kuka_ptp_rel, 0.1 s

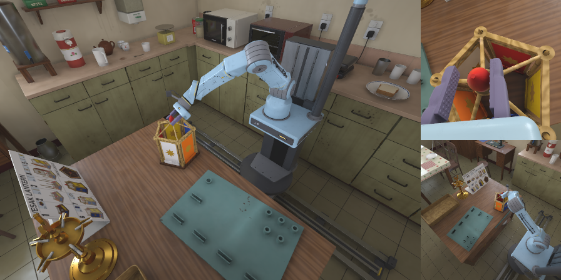R joints -10 47 -54 110 116 57 47, 650 -250 253, 84 -17 -52, -19 -98 0, 39. Torso joints 537. Base. Camera 1033 474 843, -48 -54 -69, -73 69 -3

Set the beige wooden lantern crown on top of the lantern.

PTP_REL {A1 -0.16, A2 -0.79, A3 -0.24, A4 0.70, A5 -0.44, A6 0.05, A7 -0.25}
